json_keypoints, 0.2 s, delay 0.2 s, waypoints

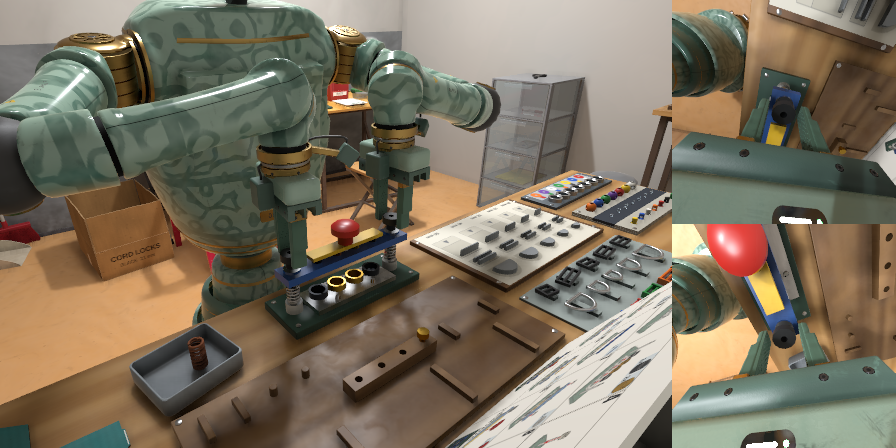R 407 -113 914, -1 0 -100, 99 -17 -1, 39. L 411 81 912, 0 1 -100, 100 0 0, 39. Base. Camera 857 -382 1199, -71 55 -43, 62 78 -2
{"right": {"points": [407.9, -113.1, 1033.7, 377.8, -108.3, 914.0, 435.7, -118.1, 913.5]}, "left": {"points": [410.9, 80.4, 1031.8, 441.0, 81.2, 911.9, 381.9, 81.1, 911.7]}, "base": [0.0, 0.0, 0.000]}

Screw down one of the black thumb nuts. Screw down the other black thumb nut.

{"right": {"points": [407.5, -113.0, 1033.8, 379.0, -122.9, 914.0, 434.4, -103.5, 913.6]}, "left": {"points": [410.4, 80.8, 1032.2, 437.1, 95.5, 912.4, 385.4, 66.9, 912.0]}, "base": [0.3, 0.4, 0.000]}
